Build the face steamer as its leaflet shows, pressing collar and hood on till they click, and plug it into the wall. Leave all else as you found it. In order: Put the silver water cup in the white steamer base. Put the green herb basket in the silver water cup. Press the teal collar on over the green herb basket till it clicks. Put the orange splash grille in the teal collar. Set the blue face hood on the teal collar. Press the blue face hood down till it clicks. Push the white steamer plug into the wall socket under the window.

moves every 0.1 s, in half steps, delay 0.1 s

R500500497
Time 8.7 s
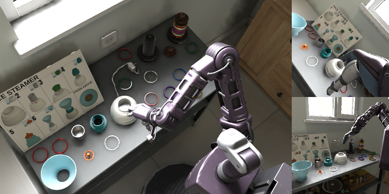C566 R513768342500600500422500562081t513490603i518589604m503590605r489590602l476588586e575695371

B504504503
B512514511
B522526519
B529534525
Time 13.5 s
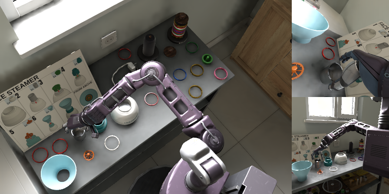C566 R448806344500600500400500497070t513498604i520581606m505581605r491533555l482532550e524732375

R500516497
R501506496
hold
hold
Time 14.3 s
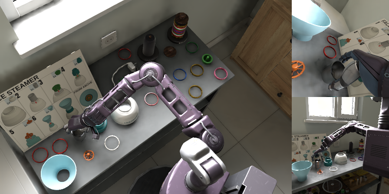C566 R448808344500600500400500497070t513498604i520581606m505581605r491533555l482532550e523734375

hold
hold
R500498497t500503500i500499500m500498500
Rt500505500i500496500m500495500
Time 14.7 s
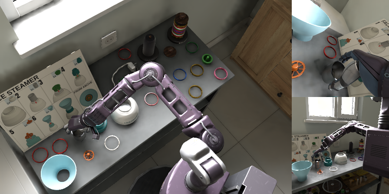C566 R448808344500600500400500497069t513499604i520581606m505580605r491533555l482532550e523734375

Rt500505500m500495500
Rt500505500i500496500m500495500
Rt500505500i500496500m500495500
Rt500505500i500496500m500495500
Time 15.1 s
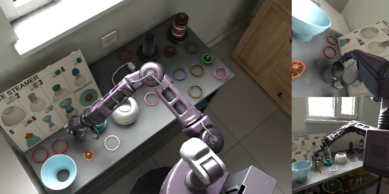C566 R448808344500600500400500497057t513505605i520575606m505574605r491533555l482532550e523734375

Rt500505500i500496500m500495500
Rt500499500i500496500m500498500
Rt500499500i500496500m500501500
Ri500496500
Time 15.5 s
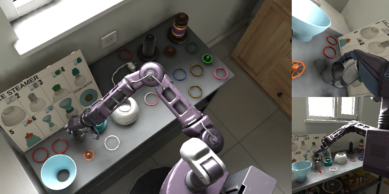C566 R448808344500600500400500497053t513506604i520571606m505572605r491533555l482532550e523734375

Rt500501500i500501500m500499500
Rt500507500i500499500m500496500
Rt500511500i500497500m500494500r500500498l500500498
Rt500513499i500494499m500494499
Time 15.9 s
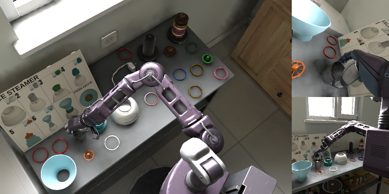C566 R448808344500600500400500497051t513507605i520571606m505571606r492533555l482532549e523734375

R500498497r500500497l501500498
R500482497500498500500t500512499i499493500m500492499l501501498
R503460497500496500500i499494500r500500498
R510434501500492500500r500500498l500500498e520452500
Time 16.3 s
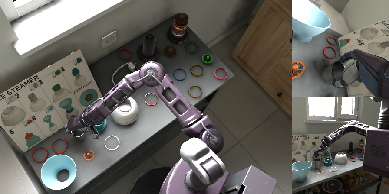C566 R448805344500600500400500496049t513508605i520569605m505570606r492533552l483533547e524731375

R518416507500490500500t501513499r500500498l500500498e535440504
R537408520500486500500
R558412530501484499500r500501498l500501498
R575424541500484500500
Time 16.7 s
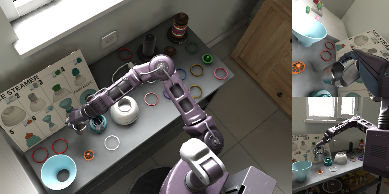C566 R455788347500600500401500487049t513508605i520569605m505570606r492533549l482533544e535721378

R587438549500484500500
R597458553500484500500e613500543
R601472554501484499500r500501499l500501499
R601488554501484499500
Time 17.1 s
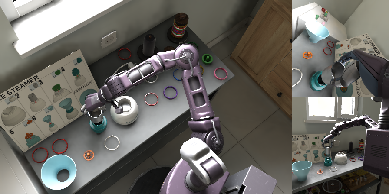C566 R473778358499600500403499476049t513508605i520569605m505570606r492534548l482534543e557720387

R601498557500484497500
R594506553500484497500
R582512546500486497500r500501499
R562516534500490497500
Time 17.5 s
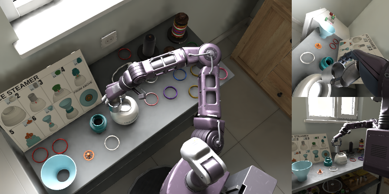C566 R492779369499600500406499466049t513508605i520569605m505570606r492535547l482535543e578729391

R545518523501494499500
R527512513500496500500
hold
hold
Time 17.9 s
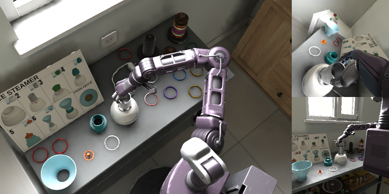C566 R498781372499600500407499463049t513508605i520569605m505570606r492536547l482535543e585734392

hold
R499500499
hold
R499500499
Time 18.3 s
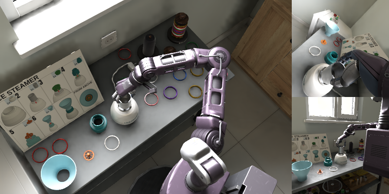C566 R498781373499600500407500463049t513508605i520569605m505570606r492536547l482535543e585734392

R499500499
R499500499
hold
hold
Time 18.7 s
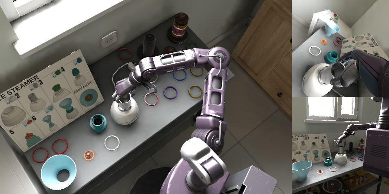C566 R498782373499600500407500463049t513508605i520569605m505570606r492536547l482535543e584734392

R500504494503500500500e501492499
R501510490507500501500
R501516490
R501524493
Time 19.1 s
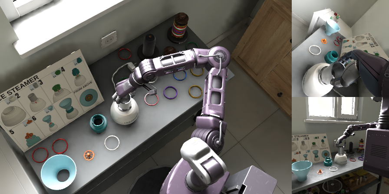C566 R498784372499600503407500463049t513508605i520569605m505570606r492536547l482535543e584733392

R500532497
R499538499e499522504
R499542499e496524504
R500542497e499522504
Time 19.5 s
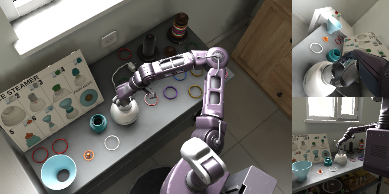C566 R498791372499600503407500463049t513508605i520569605m505570606r492536547l482535543e584736392

R500536497
R500526497
R500514497
hold
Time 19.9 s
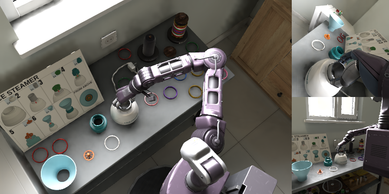C566 R498797372499600503407500463049t513508605i520569605m505570606r492536547l482535543e583739393

hold
hold
Rt500506500i500497500m500496499
Rt500501500i501500500m500499500
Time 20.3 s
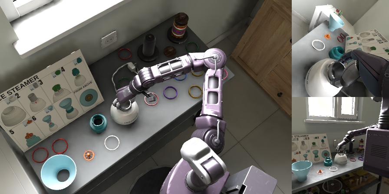C566 R498797372499600503407500463050t513508605i520569605m505570606r492536547l482535543e583739393

Rt500498500i500502500m500502500
Rt500496500i500504500m500504500
Rt500495500i499507500m500506500r500500501l500500501
R499498499r500497503l501498502
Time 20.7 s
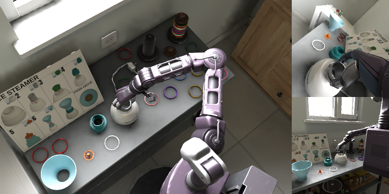C566 R498797372499600503407500463058t513504605i520574606m505575606r492536547l482535543e583739393

Rt500498500i500503500m500502500r500498505l500498504
Rr500499503l500499503
R501488499r500500502
R504470501500502500500r500500502l500501503
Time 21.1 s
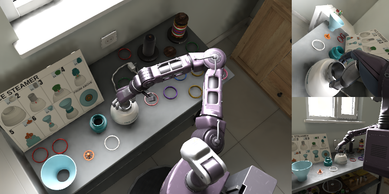C566 R498796372499600503407500463063t513501605i520577606m505577606r492534551l482533546e583738393

R521462513500508500500
R548470531500518500500r500500502l500500501
R573482549500524500500r500500502l500500501
R590492560500528500500r500500502l501499501
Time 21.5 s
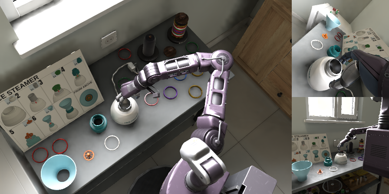C566 R506790378499600503404500473063t513501605i520577606m505577606r492534554l482534549e595741391

R594500564500532500500
R596504566500532500500
R596508566499532499500
R594510567499532499500e574564447
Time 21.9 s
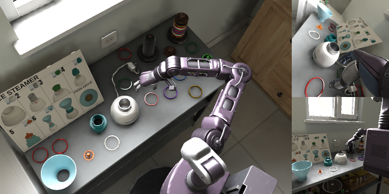C566 R526791391499600502400499494063t513501605i520577606m505577606r492534555l482533550e614753382

R594512567500532497500
R594512567501532499500
R596512568501532499500
R594512567499532499500
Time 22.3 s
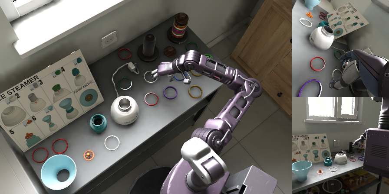C566 R545793405499600502401499517063t513501605i520577606m505577606r492534555l482533550e625763371

R594514567499532499500
R594516567499532499500
R596516568501532499500
R594516567501532499500
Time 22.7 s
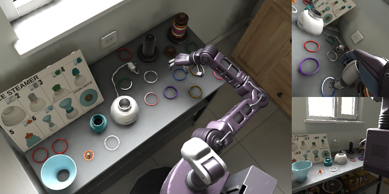C566 R564796418500600501407499538063t513501605i520577606m505577606r492534555l482533550e631766364

R594516567501532499500
R594518567499532499500e504504493
R592518567499532499500e499506499
R592518567501532499500e496504504
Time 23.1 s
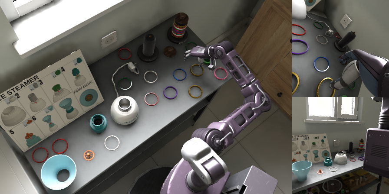C566 R584800432500600500418500557063t513501605i520577606m505577606r492534555l482533550e633767362

R586520561501530499500e494500508
R576518554501526499500e491496514
R558516544501522499500e490496515
R542514534501516499500
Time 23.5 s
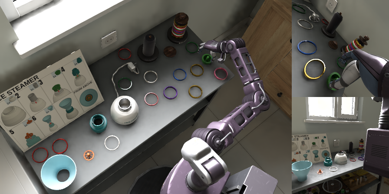C566 R600804443500600500430500571063t513501605i520577606m505577606r492534555l482533550e631767364

R527512521500510497500
hold
R499500501501502499500
R496498499
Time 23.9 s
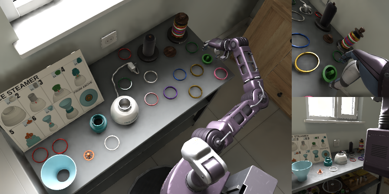C566 R603806446500600500433500575063t513501605i520577606m505577606r492534555l482533550e630767365

hold
hold
hold
hold
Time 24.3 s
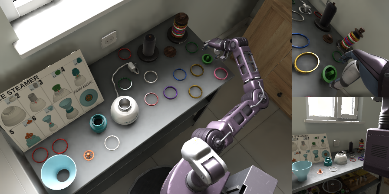C566 R603806446501600500433500575063t513501605i520577606m505577606r492534555l482533550e631767365

R496498499
hold
hold
hold
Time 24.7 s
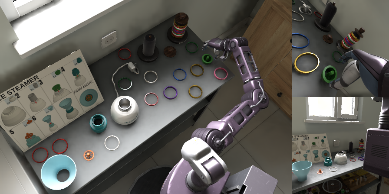C566 R603805446501600500433500575063t513501605i520577606m505577606r492534555l482533550e631767365

R497510497t500512500i500489500m500488500
R497522497
R497530497t500511500i500490500m500488500
R499532499499500501500t500503500i500495500
